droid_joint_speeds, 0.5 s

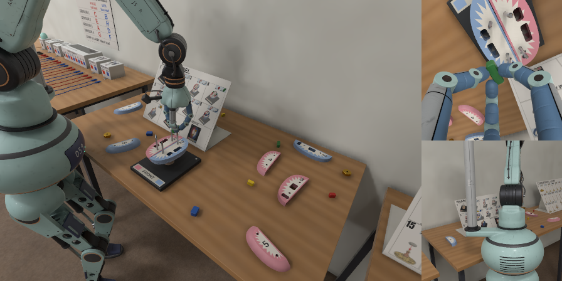R joints 5 25 113 1 37 -79, 443 -42 181, 0 0 -100, 30 96 0, 13, tips 0 -12 145, 16 9 147, -11 7 145. Torso joints 311. Base. Camera 446 -705 598, 14 80 -58, 99 -14 4

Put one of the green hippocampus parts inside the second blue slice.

[0.01, 0.13, -0.04, 0.04, -0.03, -0.07, 1.00, 0.002, -0.001, -0.001, -0.001, 0.000, -0.002, -0.003, -0.002, 0.000, 0.000, 0.000, 0.000, 0.000]
